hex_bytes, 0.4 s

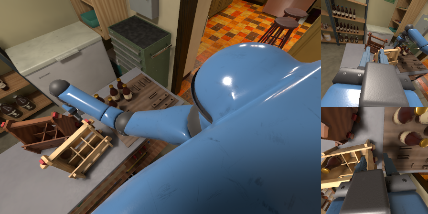R -428 648 370, -5 100 4, 58 0 82, 51. L -452 433 -194, -53 13 84, 84 -5 54, 26. Base. Camera 878, 0 84 54, 100 0 0

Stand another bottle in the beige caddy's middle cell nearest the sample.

811C7289F80E7B080C761800800800800800800B8E800800800
